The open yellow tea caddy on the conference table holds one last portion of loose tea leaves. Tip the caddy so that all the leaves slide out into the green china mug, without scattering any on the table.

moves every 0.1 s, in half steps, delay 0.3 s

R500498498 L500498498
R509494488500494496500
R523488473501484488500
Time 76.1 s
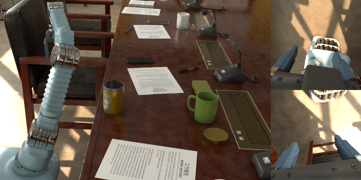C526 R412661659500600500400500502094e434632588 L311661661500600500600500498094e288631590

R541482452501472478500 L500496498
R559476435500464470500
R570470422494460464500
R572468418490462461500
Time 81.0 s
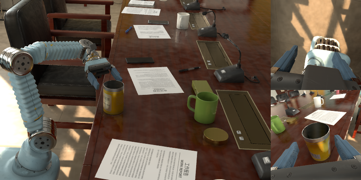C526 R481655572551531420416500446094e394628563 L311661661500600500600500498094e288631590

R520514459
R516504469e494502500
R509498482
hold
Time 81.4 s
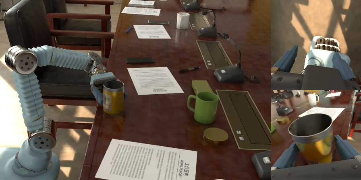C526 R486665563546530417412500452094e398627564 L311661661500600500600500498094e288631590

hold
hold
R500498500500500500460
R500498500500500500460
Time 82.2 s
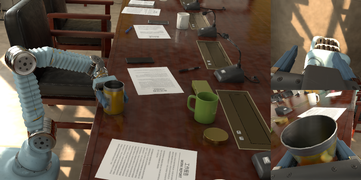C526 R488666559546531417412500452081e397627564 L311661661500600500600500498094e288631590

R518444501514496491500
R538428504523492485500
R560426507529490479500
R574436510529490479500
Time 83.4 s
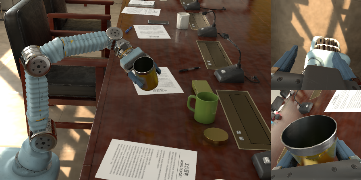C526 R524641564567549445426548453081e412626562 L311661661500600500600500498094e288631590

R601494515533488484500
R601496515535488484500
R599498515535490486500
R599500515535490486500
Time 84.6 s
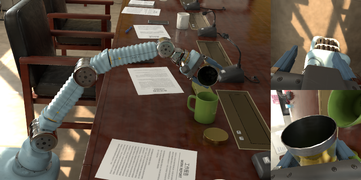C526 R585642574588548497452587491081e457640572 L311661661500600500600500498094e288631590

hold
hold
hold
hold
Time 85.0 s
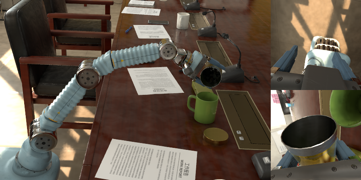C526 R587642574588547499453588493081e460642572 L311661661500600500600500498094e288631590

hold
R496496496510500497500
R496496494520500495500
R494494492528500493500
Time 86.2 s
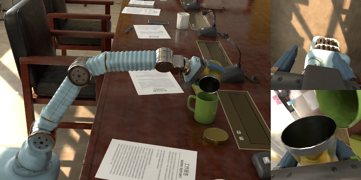C526 R586641571593534516463588531081e453637568 L311661661500600500600500498094e288631590

R495488484526500493500
R495488484526500491500
R495486484526500491500
R493486482528500491500
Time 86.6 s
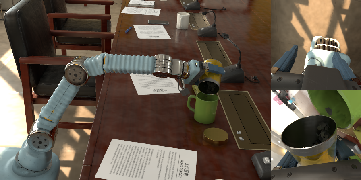C526 R585639568594525522467581549081e451636566 L311661661500600500600500498094e288631590

R493486480530500492500
R493488478530500492500
R493490480528500491500
R495490484522500493500
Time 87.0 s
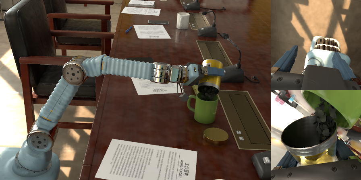C526 R584637565596514526472571565081e450635566 L311661661500600500600500498094e288631590

R497492488514500495500
hold
R498496498502500500500
hold
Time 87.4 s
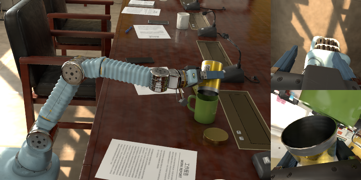C526 R583635561596504528475559577081e449635565 L311661661500600500600500498094e288631590

hold
hold
hold
hold
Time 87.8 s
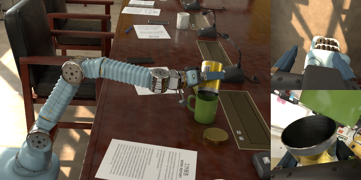C526 R583635561596503528476558578081e449635565 L311661661500600500600500498094e288631590

R500500506488500503500
R503502516474498507500
R505506526461500512500
R506510530451500513500
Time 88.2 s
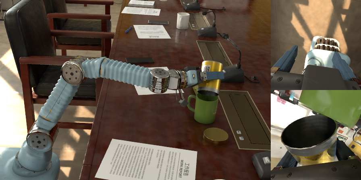C526 R583636561596505528475560576081e449635565 L311661661500600500600500498094e288631590

R506510530445500513500
R505512528445500515500
R505512524445500515500
R505510520443500515500
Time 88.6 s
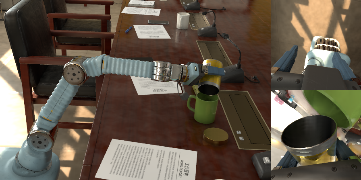C526 R585638567595521524469577555081e450636566 L311661661500600500600500498094e288631590

R503508516443500515500
R497504512445502513500
R478496505447504513500
R454490496451504513500
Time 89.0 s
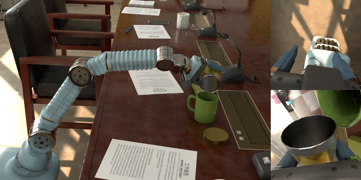C526 R586641573591539512459589520081e454638568 L311661661500600500600500498094e288631590

R425484486457508512500
R403484481463510512500
R391486480463510512500e415464476
R391492480463510514500e421470480
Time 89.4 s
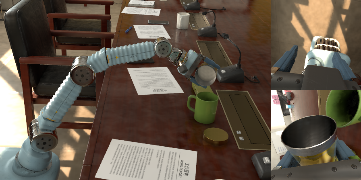C526 R580641573587549493451586487081e454638571 L311661661500600500600500498094e288631590

R389496480463510516500
R389496482465510516500
R387500480463512516500
R389504480463512518500
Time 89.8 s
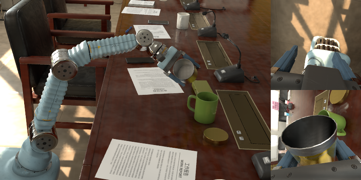C526 R557639570582551473442576469081e437630566 L311661661500600500600500498094e288631590

R391510480465510520500
R391514480465510520500
R391518482465512520500e434498501
R391522482465512520500e434500505
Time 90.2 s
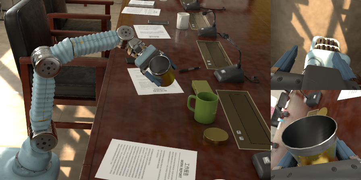C526 R534639566573550453432558456081e421627562 L311661661500600500600500498094e288631590

R395530483467512520500
R397540483467510522500
R405552483467512524500
R415562486469512524500
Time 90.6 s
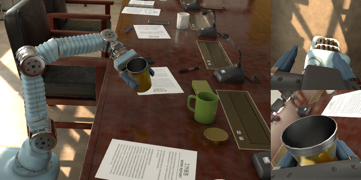C526 R511644562563544436422537449081e407626561 L311661661500600500600500498094e288631590

R436564489473510521500
R456562490477508517500
R476550493485506513500
R488538495493504510500e507498514
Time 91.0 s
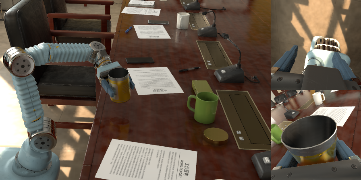C526 R492655560552535422415512449081e396627561 L311661661500600500600500498094e288631590

R494526498498502506500
R498514498
hold
R500500498
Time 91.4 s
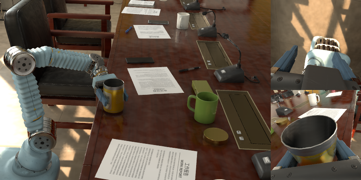C526 R488665558546531417413500451081e397627563 L311661661500600500600500498094e288631590

hold
hold
R500500498500500500513
hold
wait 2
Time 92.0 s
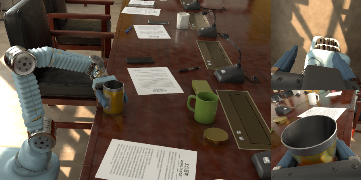C526 R488666558546531417413500451082e397627564 L311661661500600500600500498094e288631590

R496488504
R491472514
R487448521502500500500
R487424523506500502500
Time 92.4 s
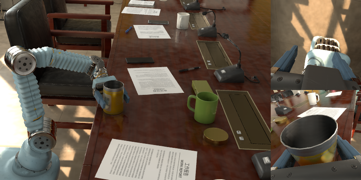C526 R488666558546531417413500451094e397627564 L311661661500600500600500498094e288631590

R489410517510500505500
R491402512512500507500
R496402504510500507500e508498504
R500402498510500507500e513498513
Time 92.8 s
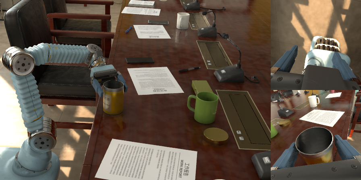C526 R485654563546534418413500451094e395627563 L311661661500600500600500498094e288631590

R504412492510502507500e511498525
R505426490510502505500e513498527
R504450492506500502500
R502476494
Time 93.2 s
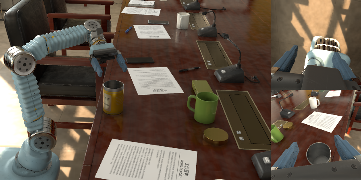C526 R485633564544544421413500451094e397627563 L311661661500600500600500498094e288631590

hold
hold
hold
hold
